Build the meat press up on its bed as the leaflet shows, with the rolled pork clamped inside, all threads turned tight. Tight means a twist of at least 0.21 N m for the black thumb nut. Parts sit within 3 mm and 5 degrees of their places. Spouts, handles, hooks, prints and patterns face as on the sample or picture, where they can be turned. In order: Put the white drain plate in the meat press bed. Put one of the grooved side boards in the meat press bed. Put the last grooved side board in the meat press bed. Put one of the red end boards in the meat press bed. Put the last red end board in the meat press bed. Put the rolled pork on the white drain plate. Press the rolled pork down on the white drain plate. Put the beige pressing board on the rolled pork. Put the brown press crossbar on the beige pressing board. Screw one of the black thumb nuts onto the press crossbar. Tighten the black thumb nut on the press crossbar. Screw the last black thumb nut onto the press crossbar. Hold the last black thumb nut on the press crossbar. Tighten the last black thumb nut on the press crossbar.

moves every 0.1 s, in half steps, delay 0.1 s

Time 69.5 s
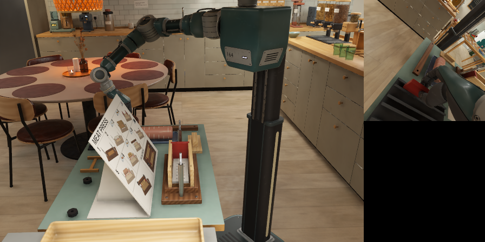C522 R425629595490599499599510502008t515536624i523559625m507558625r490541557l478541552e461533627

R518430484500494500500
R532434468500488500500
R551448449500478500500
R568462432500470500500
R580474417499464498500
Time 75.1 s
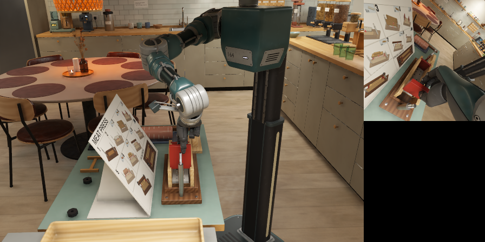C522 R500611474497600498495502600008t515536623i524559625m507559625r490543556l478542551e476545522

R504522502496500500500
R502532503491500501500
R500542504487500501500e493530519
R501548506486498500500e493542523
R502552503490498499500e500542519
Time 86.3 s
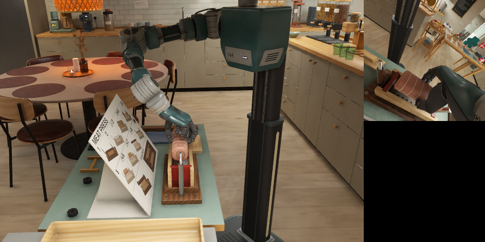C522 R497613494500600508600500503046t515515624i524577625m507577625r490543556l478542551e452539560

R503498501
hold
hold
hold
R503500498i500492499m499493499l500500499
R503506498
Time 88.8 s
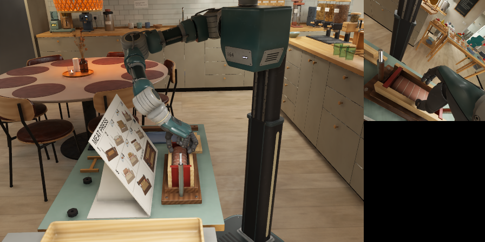C522 R497622494499600510600500505049t515514624i524578625m506578625r490543556l478542551e454543557

R503476501r500498504l500499504
R503480501r500498507l501499506
R503488498
R503494498r500499505l501499504
Rl500500502
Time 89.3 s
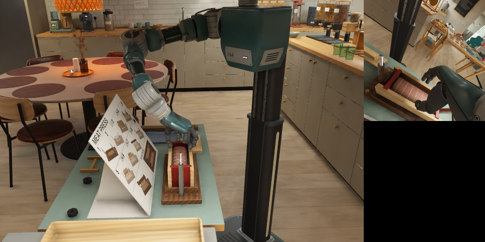C522 R497618494499600510600501505053t515513624i524581625m506581625r490540564l479539557e453541558

hold
Rl500500501
R503500501t500498500i500502500m500502500
R505502504499502494500
R507506507493502485500
R510512513489502474500
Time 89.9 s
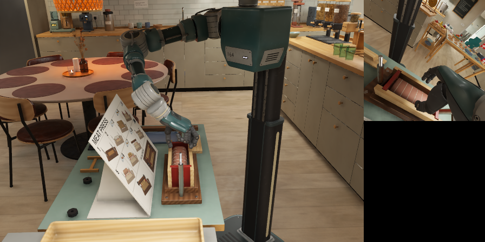C522 R498618495502600509600497504056t515511624i524582625m506583625r490540566l479539560e453542559

R512516516487502468500
R510522513491500478500
R506524506495500489500
R504522500498500497500e503512498
R504518500
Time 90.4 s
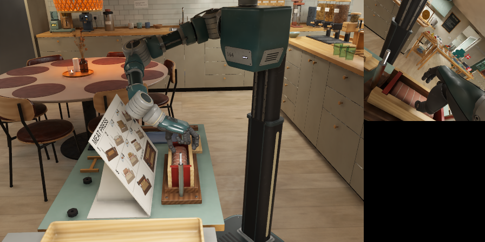C522 R500623497522598501598478504057t515511624i524583625m506583625r490540566l479539560e453552566

R502514499
R503512501
R503508498
R505506497
R507504496
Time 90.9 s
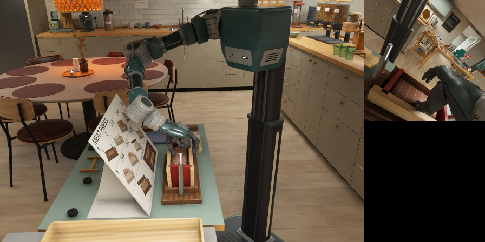C522 R500626497521598501598479504057t515510624i524583625m506583625r490540566l479539560e454553566

R508504495
R507502493
R507502493t499500500
R510502494
R510502494
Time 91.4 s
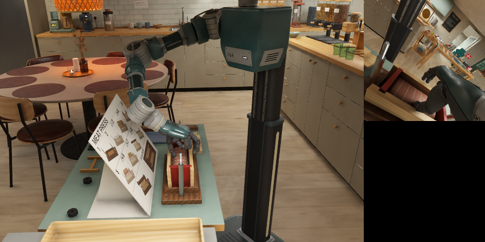C522 R501626496521598501598479504059t516509624i524583625m506583625r490540566l479539560e454553564

R508502495t498502500
R507500496t497502500
R505494497t497503500
R504488500
R504480500
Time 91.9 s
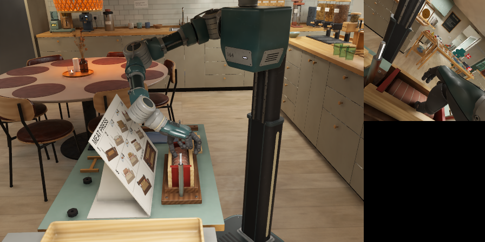C522 R502625495521598501598479504058t514510624i524583625m506583625r490540566l479539560e455553564

R503474501t501500500
R502476499
R502484499
R504492500
hold
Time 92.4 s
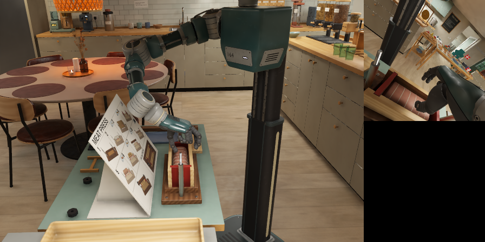C522 R502620495521598501598479504057t515511624i524583625m506583625r490540566l479539560e454551565

hold
hold
R499500506e498492504
R495502510
R495508510
R496516509
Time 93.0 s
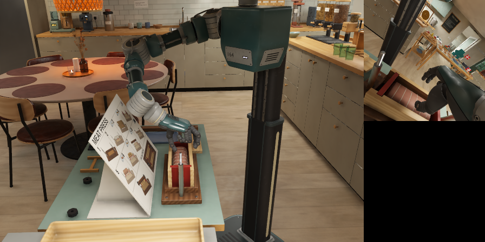C522 R501620496521598501598479504057t515511624i524583625m506583625r490540566l479539560e453550565

R498520504
R500518500
R504516500
R504514500
R503510498
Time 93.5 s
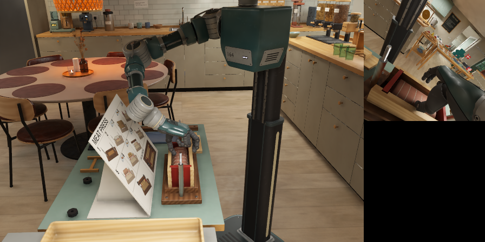C522 R500625497521598501598479504057t515511624i524583625m506583625r490540566l479539560e454553566

R504506495
R506502494
R507502496t500499500
R508502495
R507500493
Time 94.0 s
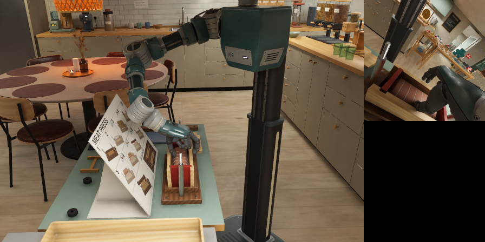C522 R500626496521598501598479504058t516510624i524583625m506583625r490540566l479539560e454553565

R507500493t498500500
R507500493t498501500
R507500496
R507498496
R505492497t498502500
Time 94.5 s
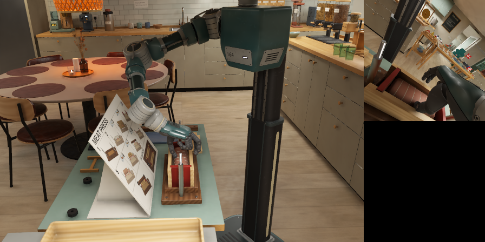C522 R501626495521598501598479504059t516509624i524583625m506583625r490540566l479539560e455554564

R503486498
R503478501e494486501
R503474501t501500500e493482504
R503478501e495486503
R503484501
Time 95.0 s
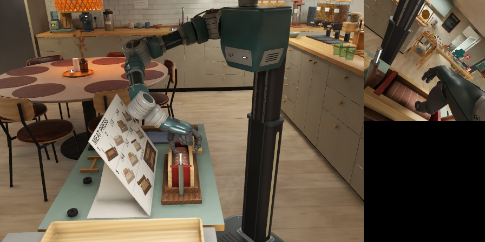C522 R502621494521598501598479504057t514510624i524583625m506583625r490540566l479539560e454551564

hold
R502496499
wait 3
R503500498
hold
hold
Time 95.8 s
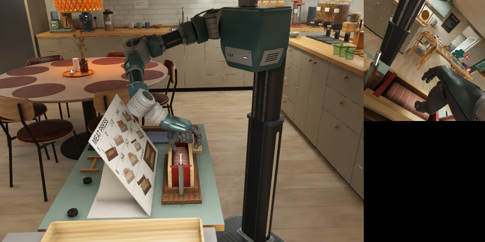C522 R502620494521598501598479504058t515510624i524583625m506583625r490540566l479539560e453550564

hold
R513500502
R521500503
R535500507
R546502509
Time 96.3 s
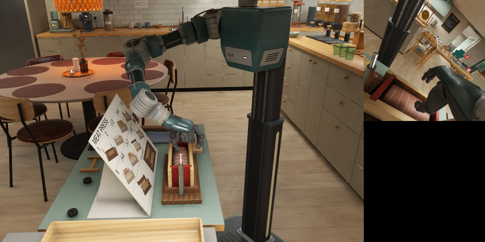C522 R504620495521598501598479504058t515510624i524583625m506583625r490540566l479539560e454550564

R540508508
R526514505
R514518503
R506520501e502504496
R502518499
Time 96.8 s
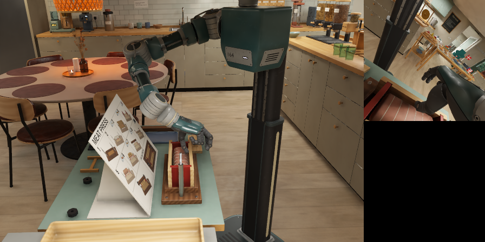C522 R511623497521598501598479504058t515510624i524583625m506583625r490540566l479539560e454553564

R501514497
R502510499
R500508500
R498506497
R497504495
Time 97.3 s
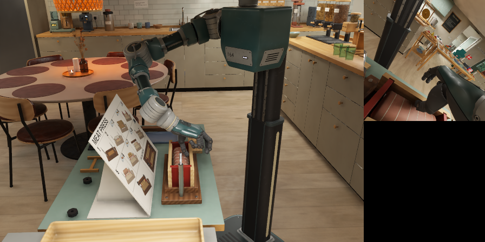C522 R511626496521598501598479504055t515512624i524583625m506583625r490540566l479539560e455554563

R497502495t499497500
R497502495t498496500
R499502494t498495500
R500500496t497494500
R501494497t497493500
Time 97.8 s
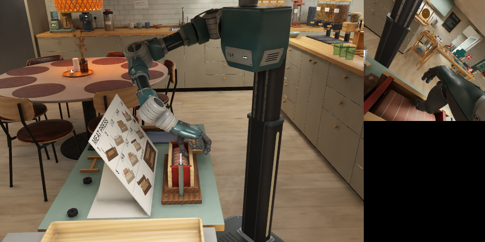C522 R510626495521598501598479504054t517514624i524583625m506583625r490540566l479539560e455554562

R500486500
R502478499t498494500
R502474499t499498500
R504478500t501502500
R504484500t501503500
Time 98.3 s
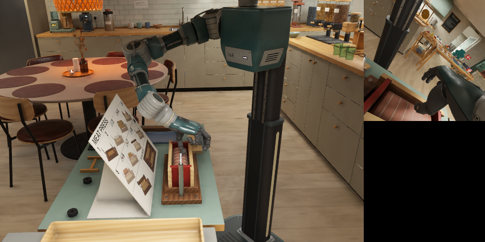C522 R509621495521598501598479504061t514507624i524583625m506583625r490540566l479539560e454552563

Rt501503500
hold
R503500501
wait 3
R494498501
R483498503
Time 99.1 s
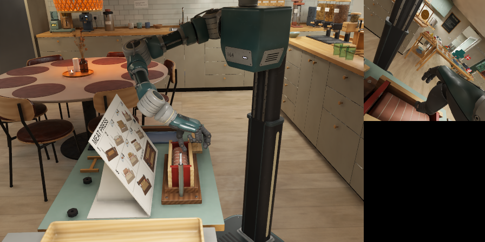C522 R510620495521598501598479504058t515510624i524583625m506583625r490540566l479539560e454551563

R469500503
R460502504e496492509
R465508505
R479514504
R494518501
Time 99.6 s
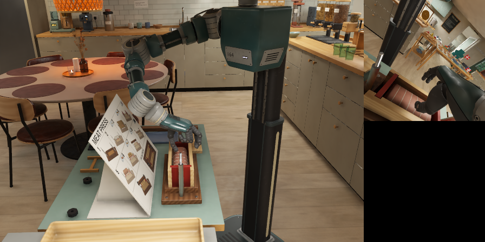C522 R501620496521598501598479504058t515510624i524583625m506583625r490540566l479539560e453550565

R500518500
R502516499
R502514499
R504512500
R506508499
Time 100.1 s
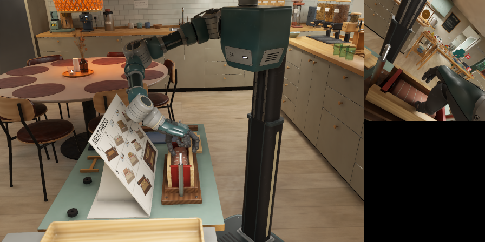C522 R500625496521598501598479504058t515510624i524583625m506583625r490540566l479539560e454553565

R507504496
R507502496
R508500495
R508500495
R507500496t499501500
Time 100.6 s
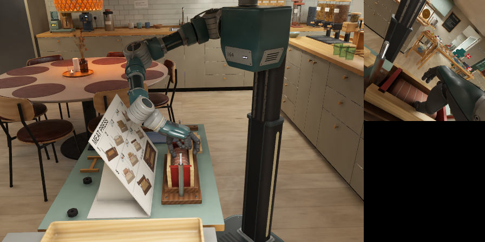C522 R501626496521598501598479504058t516509624i524583625m506583625r490540566l479539560e455554564

R505498497
R506492499t499502500
R504486500
R503478501
R502474499e493482504
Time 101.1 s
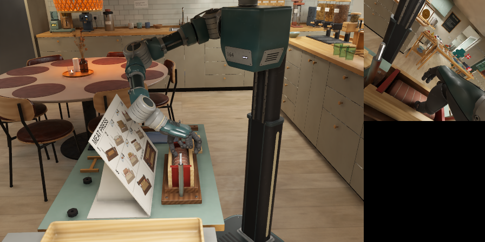C522 R502625495521598501598479504058t515510624i524583625m506583625r490540566l479539560e455553564

R502478499e494482501
R502484499
R504492500500500500500
hold
hold
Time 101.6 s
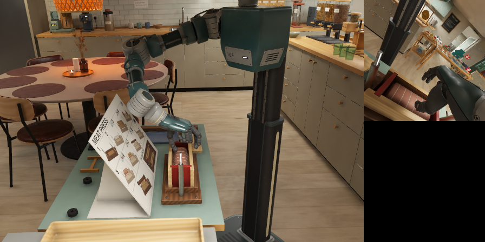C522 R502620495521598501598479504057t515511624i524583625m506583625r490540566l479539560e453550564

hold
R504498502t500495500i500505500m500505500
R508496509
R519492523499500503500
R532490544499500506500
R545492569500500507500e488482552
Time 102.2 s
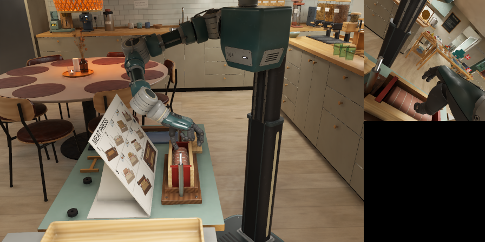C522 R504619498520598500598480504066t515506624i524587625m506588625r490540566l479539560e453549567

R552496588501502509500e488478564
R549500601501502509500e492480574
R542504608499500510500e496484580
R530514613499500510500e502486586
R520522612501500509500
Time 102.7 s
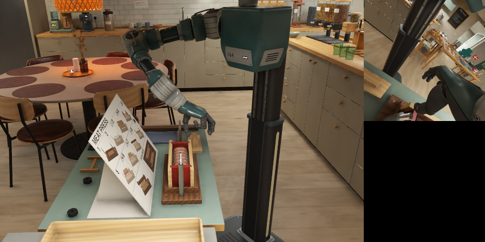C522 R515619524511599499599489504067t515506624i524587625m506588625r490540566l479539560e450544584

R508534611501500509500
R497544605501502509500
R489548599501502509500
R485548585503500508500
R487540562501500506500e519494549
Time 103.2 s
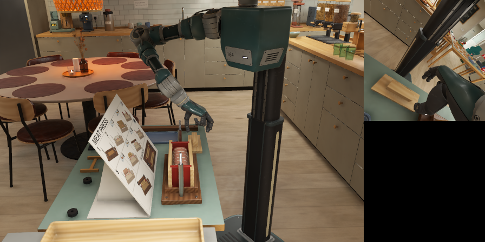C522 R514628550503600499600497502067t515506624i524587625m506588625r490540566l479539560e455543610

R490530541
R494518520501500502500
R500510507
hold
hold
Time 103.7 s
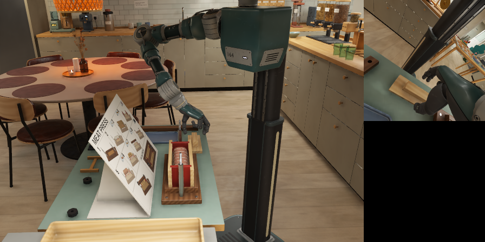C522 R511636561501600499600499502067t515506624i524587625m506588625r490540566l479539560e458543618

hold
R502508499t500507500i500494500m500494500
R502520499501498502500t500513500i500489500m500489500
R502530499t500513500i500488500m500488500
R502534499t500511500i500488500m500488500
R503528501t500509500i500488500m500488500
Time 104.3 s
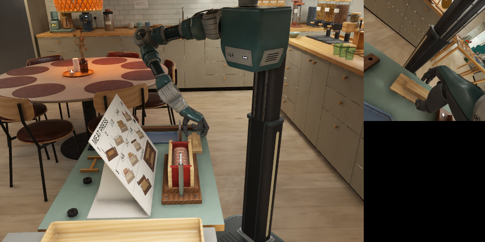C522 R511640560500600500600500503047t515516624i524578625m506578625r490540566l479539560e457545615

R503516501t500509500i500488500m500488500
R503506501t500509500i500487500m500488500e508510509
Rt500510500i500494500m500494500e511510517
Rt500507500i499500499
Rt501505498i499497498m500498498l500500499
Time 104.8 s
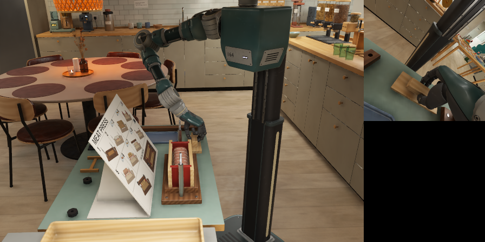C522 R511644561500600500600500503021t515527625i525562626m506563626r490540566l479539560e458548616

Rt501509497i499494498m500495497r500500497l500500497
Rt501512495i499490497m500492496l501500497
R503500498t501513496i499492498r500500497
Rt501514496i499492498r500500497l501501497
Rr500500497
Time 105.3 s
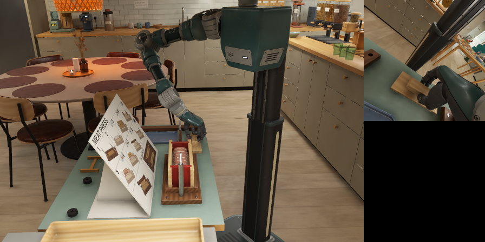C522 R511644561500600500600500503019t515528624i524562625m506562625r490540563l479539557e459549616

Rr500500497
Rm499493498r500500497l500500498
R502498499
R502494499r500501497l500500498
R503482501
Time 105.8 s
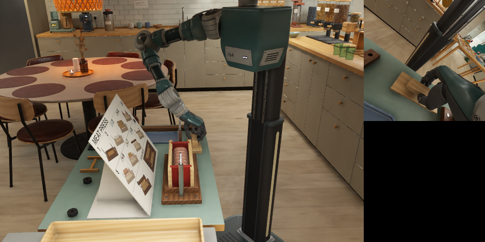C522 R511644560500600500600500503019t515528624i524562625m506562625r490540559l479540553e458549616

R503468501
R503448498t502515496i498493498r499501499l500501499
R505430497
R513424487
R521428473r500502499l500501499
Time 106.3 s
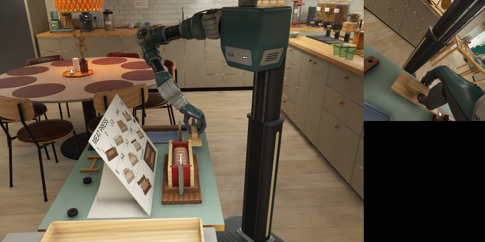C522 R511633560500600500600500503019t515528624i524562625m506562625r490541557l478541552e459544620

R533440447500500500500e477492455
R543454421e464506416
R546466400e463516384
R541472387e470518373
R525474381e479510376
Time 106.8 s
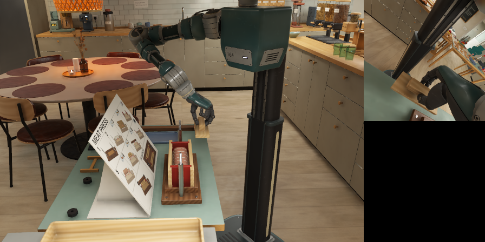C522 R519618544500600500600500503019t515528624i524562625m506562625r490543556l478542551e453543603

R504474382e491502390
R476476385e497494415
R454480392e501492433
R434484402e502492450
R420488413e503496460
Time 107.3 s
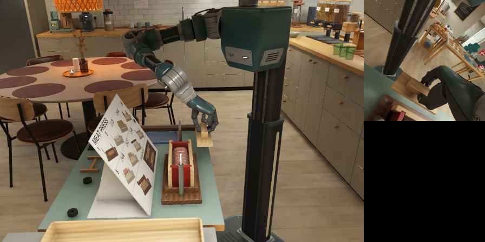C522 R517612513500600500600500503019t515528624i524562625m506562625r490543556l478542551e450544575

R421498429e503496470
R432506448
R455514469
R476518484
R491514494
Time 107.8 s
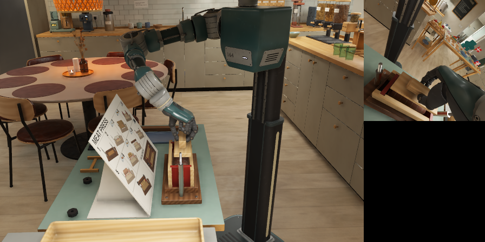C522 R499612496501600500600499503019t515528624i524562625m506562625r490543556l478542551e451544567

R501506497
hold
hold
hold
R503500501
